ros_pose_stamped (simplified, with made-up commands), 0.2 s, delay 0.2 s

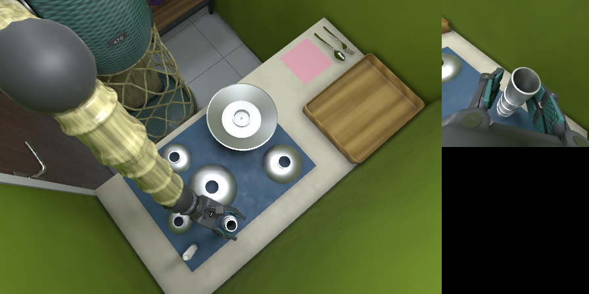R 832 -73 205, 71 33 -62, 42 -91 1, 55. Camera 780 -78 1116, -18 15 -97, 63 78 0
pose: {position: {x: 0.8317, y: -0.0726, z: 0.2052}, orientation: {x: -0.879, y: -0.196, z: -0.424, w: 0.090}}
gripper: {position: 0.0550}

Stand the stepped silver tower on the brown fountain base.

pose: {position: {x: 0.8328, y: -0.0730, z: 0.2062}, orientation: {x: -0.879, y: -0.196, z: -0.425, w: 0.090}}
gripper: {position: 0.0199}
